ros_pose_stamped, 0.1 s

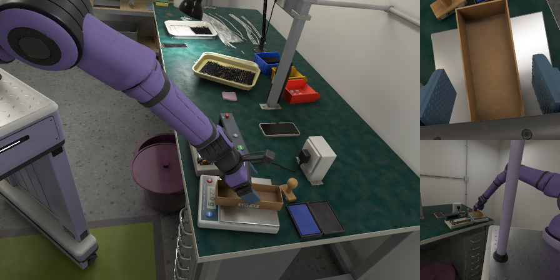R 905 459 858, 57 35 -74, 53 -85 0, 83. Camera 1014 -68 1453, -34 67 -66, 83 54 13
pose: {position: {x: 0.9053, y: 0.4585, z: 0.8577}, orientation: {x: -0.898, y: -0.256, z: -0.345, w: 0.096}}
gripper: {position: 0.0830}

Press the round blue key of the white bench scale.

pose: {position: {x: 0.8882, y: 0.4343, z: 0.8812}, orientation: {x: -0.897, y: -0.259, z: -0.344, w: 0.097}}
